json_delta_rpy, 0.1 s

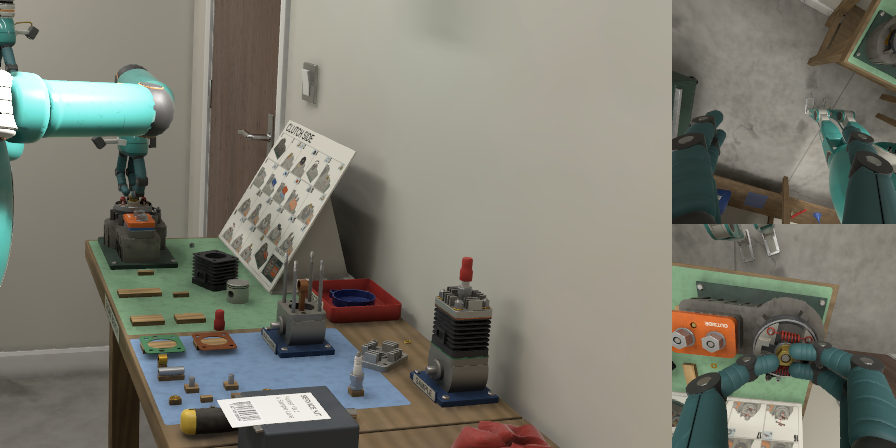R 463 104 110, 1 -1 -100, 17 98 -1, 9, tips 0 -13 131, 12 13 131, -12 12 133. L 308 407 303, 0 0 -100, 0 -100 0, 126, tips 0 75 145, 12 -74 147, -12 -74 147. Base. Camera -516 -1712 544, 63 75 -22, 77 -63 6

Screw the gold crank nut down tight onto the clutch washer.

{"right": {"rotation": {"roll": -0.1, "pitch": -0.1, "yaw": -0.4}, "grip": 0.00}}
